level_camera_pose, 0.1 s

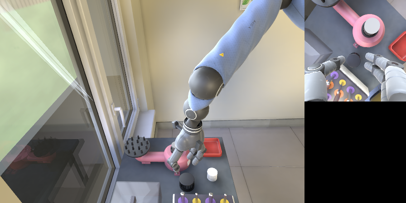R 53 623 524, -14 99 7, 83 8 56, 57, tips 0 -41 176, 15 39 178, -15 39 178. Base. Camera 1510, -6 54 84, 99 11 0
R513656381486599507583508556057t500500500i500500500m500500500 B500500500

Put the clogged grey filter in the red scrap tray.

R512650390469594516567510574054t500501500i500499500m500499500
